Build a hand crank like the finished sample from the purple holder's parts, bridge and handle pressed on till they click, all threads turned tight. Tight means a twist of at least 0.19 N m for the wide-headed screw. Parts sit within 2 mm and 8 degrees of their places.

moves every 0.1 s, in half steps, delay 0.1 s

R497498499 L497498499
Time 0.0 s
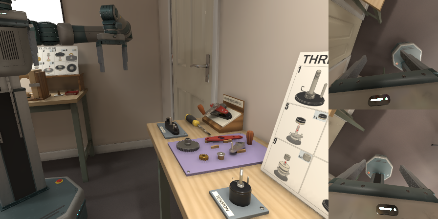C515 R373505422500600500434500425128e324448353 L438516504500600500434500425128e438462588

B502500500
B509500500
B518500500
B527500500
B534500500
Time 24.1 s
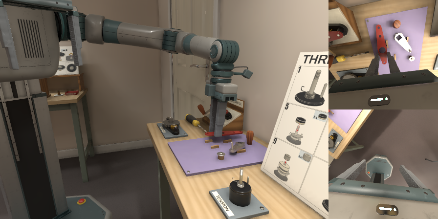C515 R433505369500600500434500425128e385448301 L542562407493600499517501401029e512482485

L446448557496560498500e498468570
L436476573496572498500
L432490576498578497500
L431496577498578497500
L431498577498580497500
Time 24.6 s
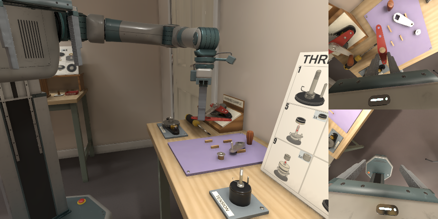C515 R433504369500600500434500425128e385448301 L530556421496600499468498405029e511477503

L431498577498580497500
L431498577499580498500
L431498577499578498500
L431498577499578498500e472488574
L433498573501576497500e472484571
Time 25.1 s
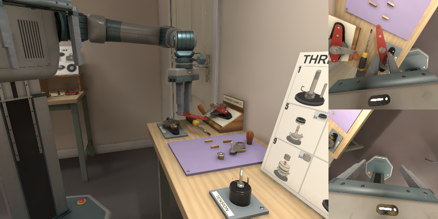C515 R433505369500600500434500425128e385448301 L516556437498600500421498438029e505476521

L435498569501572497500
L446504560501562497500
L458508545499548498500
L473518528500530500500
L485522514
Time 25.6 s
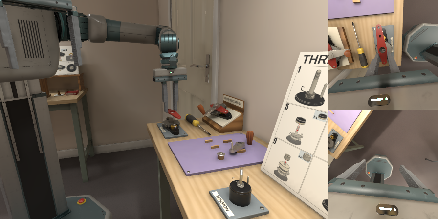C515 R433504369500600500434500425128e385448301 L505557449500600500403500477029e500474532

hold
hold
L497500499
L497498499
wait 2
L498502501499502496500
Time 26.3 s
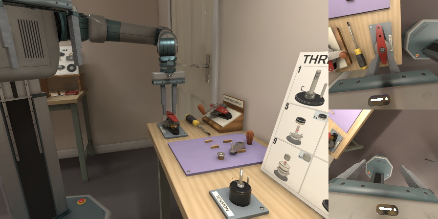C515 R433505369500600500434500425128e385448301 L505560449500600500402500478029e499475532

L498508501
L497514502
L497516502499500498500
L497516502
L498514501
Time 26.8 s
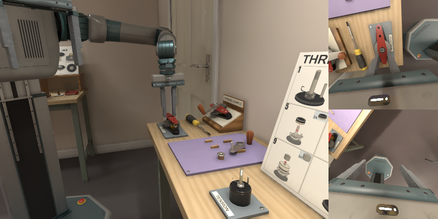C515 R433505369500600500434500425128e385448301 L505563450502600500402502479029e499476533

L497512499
L497512499
L497512499
L497510499
hold
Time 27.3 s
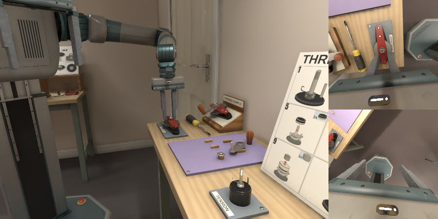C515 R433505369500600500434500425128e385448301 L505566450502600499402502479029e499477532

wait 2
L498504501
L498506501
L498512501
L498516501
L498518501
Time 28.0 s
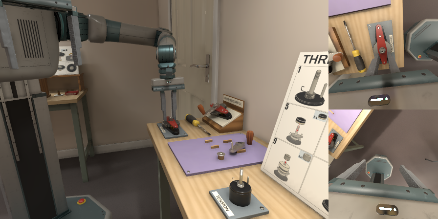C515 R433504369500600500434500425128e385448301 L505566450502600499402502479029e499477532

L498520501
hold
hold
hold
L497506499
L497498499
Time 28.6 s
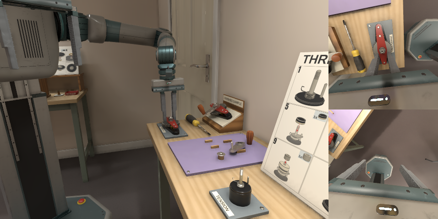C515 R433505369500600500434500425128e385448301 L505567450502600499402502479029e499477532

L497494499
L497492499
hold
hold
hold
L499494498499500498513
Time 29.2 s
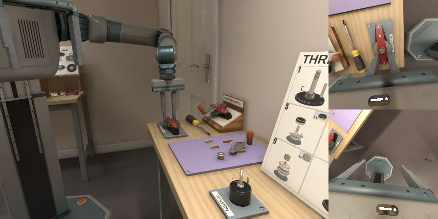C515 R433504369500600500434500425128e385448300 L505567450502600500402501479029e499477532

L499496498
L497500499
hold
hold
hold
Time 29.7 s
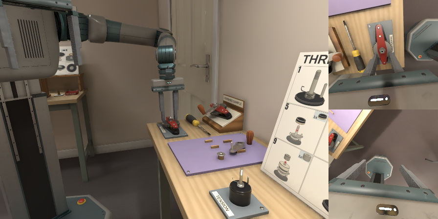C515 R433504369500600500434500425128e385448301 L505567450502600499402502479042e499477532

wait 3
L497480499
L499464496500494500500
L510454475497474499500
L520458451496450501500
L532472429494428502500e529502442
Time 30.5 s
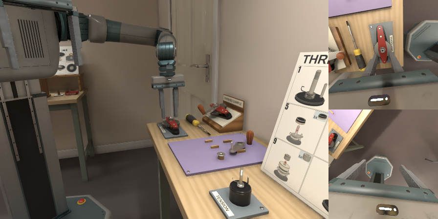C515 R433504369500600500434500425128e385448301 L506562448502600499404502471042e500476531

L539486417492414503500e531508431
L543494412491408504500e530510430
L545498413491408504500e528514429
L549498415491408504500e526512430
L558496417491410504500
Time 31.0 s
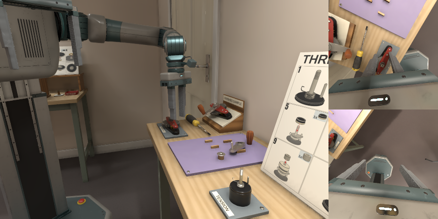C515 R433505369500600500434500425128e385448301 L515559430502600494439496421042e506478516

L564496419489410505500
L573496421490412507500
L580498426490414507500
L588498430490416507500
L592498432491418508500
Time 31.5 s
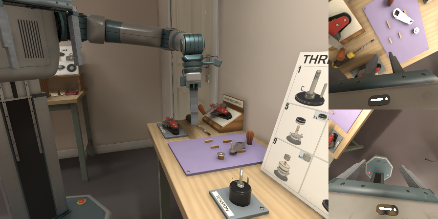C515 R433504369500600500434500425128e385448301 L530559413502599489500489401042e510481502

L594498436491418508500
L594498438491420508500e509508420
L593498441491424508500
L583496448491434508500
L568496455493444507500
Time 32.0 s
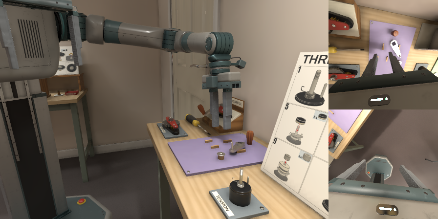C515 R433504369500600500434500425128e385448301 L550559400502599484556486418042e512483486

L547500469495462503500
L527504482497476502500
L512504492
hold
hold
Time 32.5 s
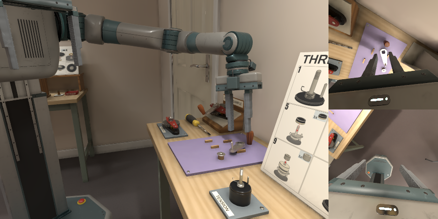C515 R433505369500600500434500425128e385448301 L559560395502598482574486434042e512484479

hold
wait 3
L497512499502498499500
L498528497
L497544492
L499548491
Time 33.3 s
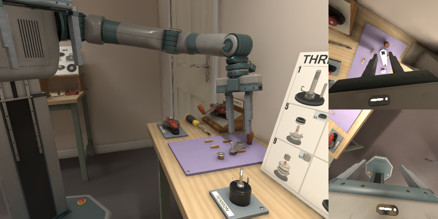C515 R433505369500600500434500425128e385448301 L559563394503598482574486434042e512486478

L499540491
L498530494
L498514497
hold
hold
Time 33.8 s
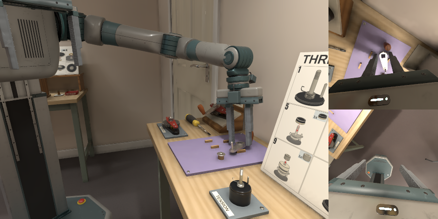C515 R433505369500600500434500425128e385448301 L559571393503598482574486434042e511490476

hold
L497498499500500500460
L497498499500500500460
L497498499500500500490
L497498499500500500490
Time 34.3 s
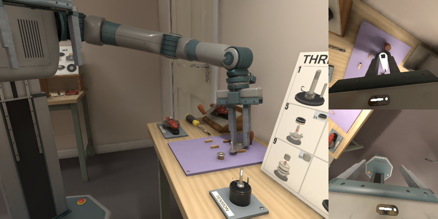C515 R433504369500600500434500425128e385448301 L559571393503598482574486434029e511490476

L497498499500500500490
L497498499500500500490
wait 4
L497482499
L494462502e503478505
L488426510502504499500
L472402526503508498500
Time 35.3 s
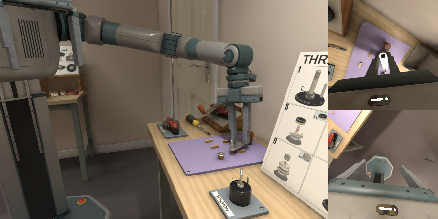C515 R433505369500600500434500425128e385448301 L559566393503598482574486434028e511487477

L444410553506518498500
L417438578508526497500
L398470596511534498500e494478604
L389488604512536500500e488484606
L386496606513536501500e484488599
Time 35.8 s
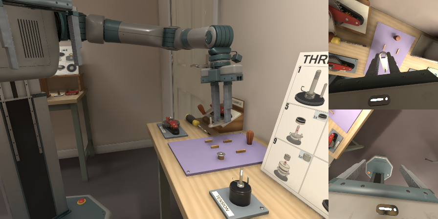C515 R433504369500600500434500425128e385448301 L543554408504599487560488421028e511480497

L387498608514536503500e481490594
L386498606513536501500e477490592
L386498606513538501500e475488589
L387500605512536504500e473488582
L394500601512534504500e473486575
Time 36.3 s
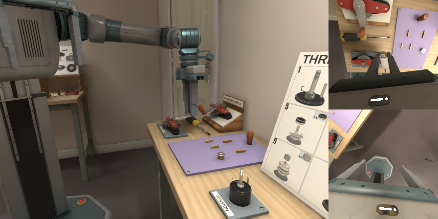C515 R433505369500600500434500425128e385448300 L520554431502600495537495407028e506477517

L409504587511528505500
L427510567509524503500
L453518541
L475522521503508501500
L488518508
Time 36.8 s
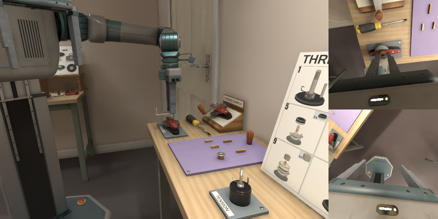C515 R433504369500600500434500425128e385448301 L506557444500600501523501403028e502476527

L495508503
hold
hold
hold
L497502499502502503500
L497508499505502504500
